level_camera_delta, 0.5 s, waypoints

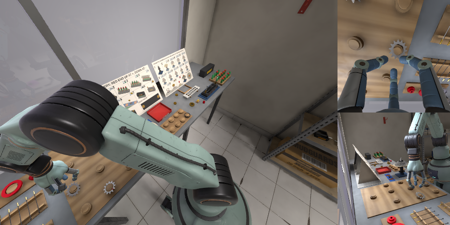R -453 593 120, -4 100 -5, -89 -6 -45, 30, tips 0 -23 147, 20 12 146, -20 12 147. Base. Camera 673, 0 74 67, 100 0 0

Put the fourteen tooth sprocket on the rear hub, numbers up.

R500509499506508496500t500500500i500500500m500500500 B500500500
